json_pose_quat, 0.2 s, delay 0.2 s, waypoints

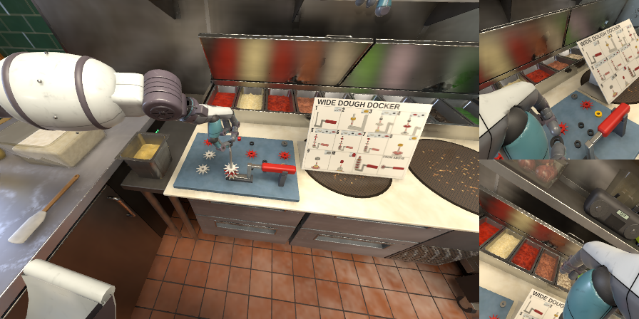R 682 -125 1461, 0 0 -100, 100 0 0, 119, tips 21 -14 152, 30 130 154, 6 130 155. L 559 155 1114, -4 -32 -95, -97 25 -4, 6, tips 24 -38 134, 27 -73 136, 9 -55 80. Base. Head 14 48. Camera 155 20 1501, 65 17 -74, 25 -97 0
{"right": {"position": [0.682, -0.125, 1.461], "rotation": [0.002, -0.707, -0.707, 0.001], "gripper": 0.119, "thumb": [0.021, -0.014, 0.152], "index": [0.030, 0.130, 0.154], "middle": [0.006, 0.130, 0.155]}, "left": {"position": [0.559, 0.155, 1.114], "rotation": [0.114, 0.601, -0.783, 0.114], "gripper": 0.006, "thumb": [0.024, -0.038, 0.134], "index": [0.027, -0.073, 0.136], "middle": [0.009, -0.055, 0.080]}, "base": [0.000, 0.000, 0.000], "head": [0.253, 0.833]}

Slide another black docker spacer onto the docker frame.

{"right": {"rotation": [0.000, -0.707, -0.707, 0.000]}, "left": {"position": [0.564, 0.154, 1.103], "gripper": 0.000, "thumb": [0.025, -0.043, 0.132], "index": [0.028, -0.068, 0.133], "middle": [0.009, -0.056, 0.080]}, "head": [0.252, 0.830]}
